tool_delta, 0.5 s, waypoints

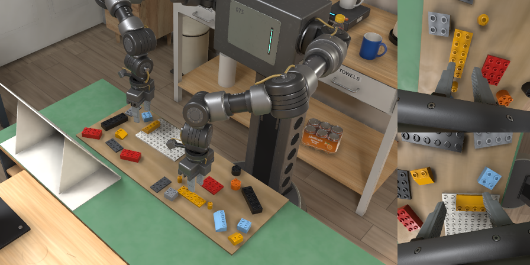R -169 1093 1329, 0 100 0, 44 0 90, 61. L 22 1110 1014, 0 100 0, 65 0 76, 29. Base. Camera 1172, 2 66 75, 100 -3 0

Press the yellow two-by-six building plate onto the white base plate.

R588475506500501408468 L508491508500500499500 B500500500
